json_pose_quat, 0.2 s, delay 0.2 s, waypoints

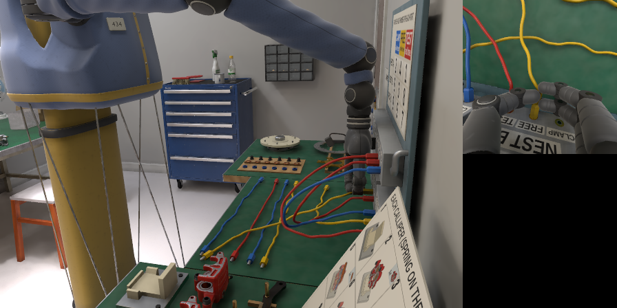R 926 -71 87, 2 -13 -99, -25 96 -13, 0, tips 0 -11 158, 15 6 162, -15 8 159. Base. Camera 1049 -1067 499, -42 86 -29, 90 43 -5
{"arm": {"position": [0.926, -0.071, 0.087], "rotation": [0.003, -0.124, 0.990, -0.066], "gripper": 0.000, "thumb": [0.000, -0.011, 0.158], "index": [0.015, 0.006, 0.162], "middle": [-0.015, 0.008, 0.159]}, "base": [0.000, 0.000, 0.000]}

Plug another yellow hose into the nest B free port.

{"arm": {"position": [0.936, -0.070, 0.088], "rotation": [0.006, -0.120, 0.991, -0.064], "gripper": 0.001, "thumb": [0.000, -0.009, 0.156], "index": [0.015, -0.001, 0.158], "middle": [-0.015, 0.005, 0.158]}}
